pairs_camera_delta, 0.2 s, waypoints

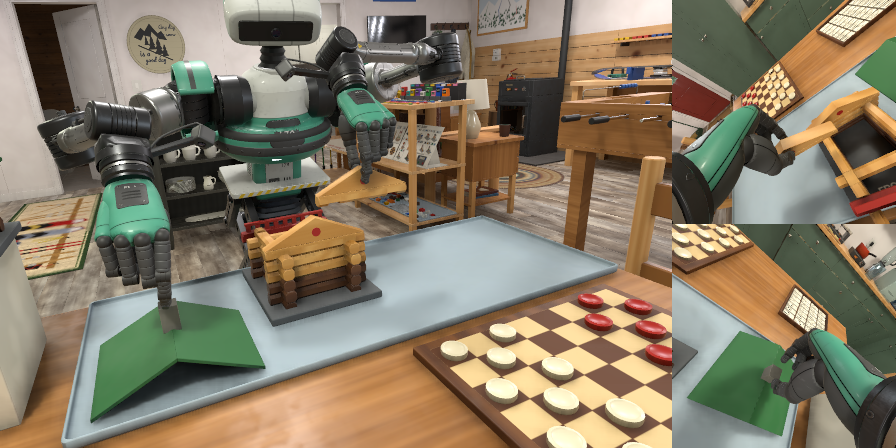R -212 80 536, 7 95 31, 40 26 -88, 17, tips 15 25 124, 15 70 125, 6 43 74, -10 40 66, -22 40 59. L 42 -83 714, 7 95 31, -40 -26 88, 6, tips 15 -32 124, 16 -60 126, 7 -45 63, -10 -41 57, -22 -42 52. Base. Camera 340, -6 -95 -32

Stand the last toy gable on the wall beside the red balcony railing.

R: position x=+0 y=+0 z=+0 grip=+1 index index_x=+0 index_y=+0 index_z=+0 middle middle_x=+0 middle_y=+1 middle_z=+0 ring ring_x=+0 ring_y=+0 ring_z=+0 little little_x=+0 little_y=+0 little_z=-1 | L: position x=-60 y=+6 z=+12 rotation rx=+0.3 ry=+0.0 rz=+0.1 grip=-6 thumb thumb_x=+1 thumb_y=-8 thumb_z=-2 index index_x=+1 index_y=+9 index_z=-3 middle middle_x=+0 middle_y=+0 middle_z=+0 ring ring_x=+0 ring_y=+0 ring_z=+0 little little_x=+0 little_y=+0 little_z=-1 | base forward=+0 left=+0 turn_left=+0.0
